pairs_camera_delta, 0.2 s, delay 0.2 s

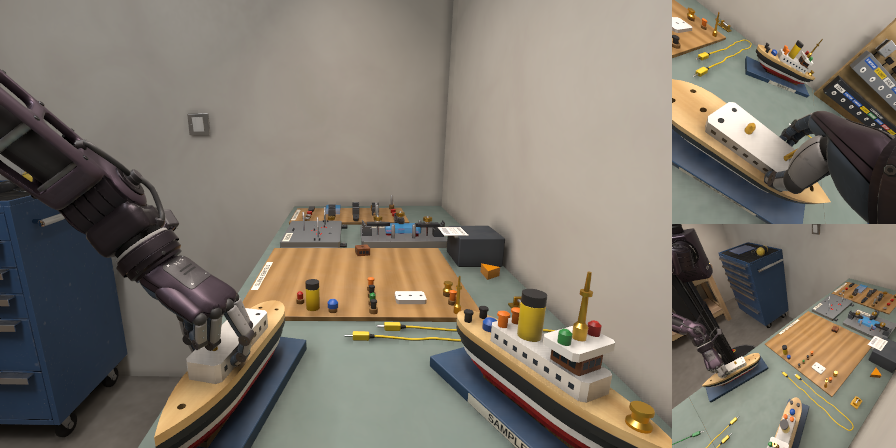R -136 143 449, 4 95 31, 96 5 -26, 38, tips 13 15 104, 20 66 106, 6 66 106, -9 36 47, -18 35 43. Base. Camera 357, -1 -97 -26

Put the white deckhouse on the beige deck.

position x=-1 y=+0 z=+1 rotation rx=+0.1 ry=+0.0 rz=+0.1 grip=+17 thumb thumb_x=+0 thumb_y=-8 thumb_z=+0 index index_x=+0 index_y=+9 index_z=+0 middle middle_x=+0 middle_y=+8 middle_z=+0 ring ring_x=+0 ring_y=-1 ring_z=+3 little little_x=+0 little_y=-1 little_z=+3 | base forward=+0 left=+0 turn_left=+0.0
